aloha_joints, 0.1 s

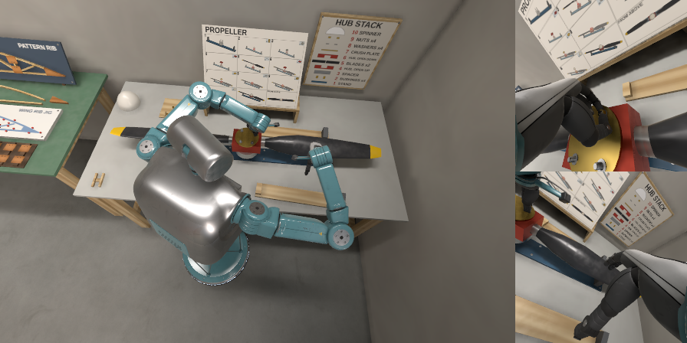R joints 76 69 -38 126 79 -90 35, 451 -289 293, 0 0 -100, 97 26 0, 96, tips 15 -22 118, 21 115 118, 4 117 120. L joints 113 3 -109 87 82 -101 140, 514 52 170, 0 0 -100, -51 -86 0, 1, tips 18 -35 106, 19 -58 108, 7 -44 69. Torso joints 275. Base. Camera -155 -367 1199, 42 23 -88, 55 -84 4
[1.978, 0.048, -1.910, 1.515, 1.439, -1.767, 2.436, 0.01, 0.018, -0.035, 0.106, 0.019, -0.058, 0.108, 0.007, -0.044, 0.069, 1.333, 1.207, -0.668, 2.200, 1.378, -1.565, 0.618, 1.00, 0.015, -0.022, 0.118, 0.021, 0.115, 0.118, 0.004, 0.117, 0.120, 0.275, 0.000, 0.000, 0.000]

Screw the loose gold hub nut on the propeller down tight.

[2.024, 0.163, -1.937, 1.728, 1.284, -1.583, 2.182, 0.00, 0.019, -0.042, 0.102, 0.020, -0.049, 0.103, 0.007, -0.044, 0.066, 1.332, 1.208, -0.668, 2.200, 1.378, -1.564, 0.618, 1.00, 0.015, -0.023, 0.118, 0.021, 0.115, 0.118, 0.004, 0.117, 0.120, 0.275, 0.000, 0.000, 0.000]
